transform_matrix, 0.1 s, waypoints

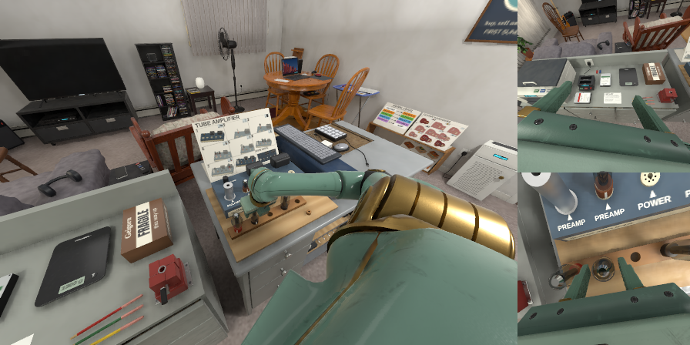R 391 -356 92, 31 -12 -94, -37 -93 0, 51. L 373 425 559, 82 -18 -55, -40 -86 -32, 110. Base. Head -50 40. Camera 127 -65 606, 49 -59 -64, -77 -64 0
right matrix: 0.875 -0.368 0.314 0.391 -0.347 -0.930 -0.124 -0.356 0.338 -0.001 -0.941 0.092; gripper: 0.051
left matrix: 0.412 -0.404 0.817 0.373 -0.485 -0.856 -0.179 0.425 0.771 -0.322 -0.549 0.559; gripper: 0.110
base: 0.000 0.000 0.000
head: -0.873 0.698

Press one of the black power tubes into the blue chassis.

right matrix: 0.874 -0.368 0.316 0.394 -0.346 -0.930 -0.125 -0.357 0.340 0.000 -0.940 0.082
left matrix: 0.410 -0.403 0.818 0.373 -0.484 -0.856 -0.179 0.425 0.773 -0.323 -0.546 0.559
